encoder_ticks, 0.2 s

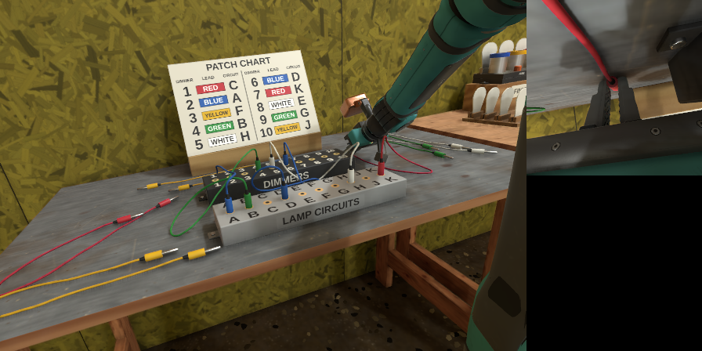R joints 37 -4 126 63 24 -80, 625 -322 16, 76 -12 -64, 15 99 0, 12. Camera 4 355 312, 81 -46 -36, -53 -84 -11
2468,2003,3484,2770,2321,1137,12

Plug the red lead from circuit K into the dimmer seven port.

2464,1999,3467,2672,2333,1235,0
